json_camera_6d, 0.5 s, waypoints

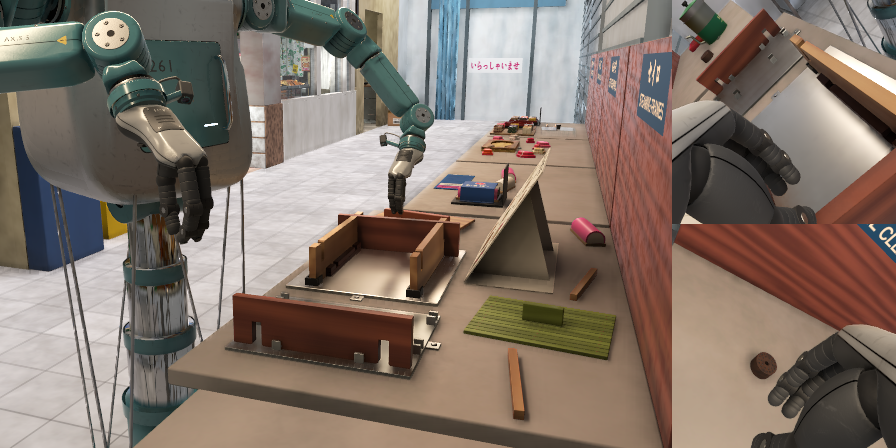R -175 3 739, 0 97 24, 66 18 -73, 25, tips 15 27 124, 21 67 125, 4 67 125. L 149 -41 1546, -1 97 23, 33 -22 92, 22, tips 16 -29 124, 20 -65 125, 5 -65 125. Base. Camera 456, 0 -97 -25
{"right": {"position": [-0.175, 0.003, 0.739], "rotation": [0.751, -0.158, 0.641, 0.660, 0.184, -0.729], "gripper": 0.025, "thumb": [0.015, 0.027, 0.124], "index": [0.021, 0.067, 0.125], "middle": [0.004, 0.067, 0.125]}, "left": {"position": [0.149, -0.041, 1.546], "rotation": [-0.945, -0.082, 0.318, 0.328, -0.219, 0.919], "gripper": 0.022, "thumb": [0.016, -0.029, 0.124], "index": [0.020, -0.065, 0.125], "middle": [0.005, -0.065, 0.125]}, "base": [0.000, 0.000, 0.000]}

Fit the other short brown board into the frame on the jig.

{"right": {"position": [-0.175, 0.003, 0.739], "rotation": [0.751, -0.159, 0.641, 0.660, 0.185, -0.728], "gripper": 0.025, "thumb": [0.015, 0.027, 0.124], "index": [0.021, 0.067, 0.125], "middle": [0.004, 0.067, 0.125]}, "left": {"position": [0.094, -0.050, 1.369], "rotation": [-0.944, -0.085, 0.318, 0.329, -0.215, 0.920], "gripper": 0.030, "thumb": [0.015, -0.024, 0.124], "index": [0.020, -0.069, 0.125], "middle": [0.005, -0.069, 0.125]}, "base": [0.000, 0.000, 0.000]}
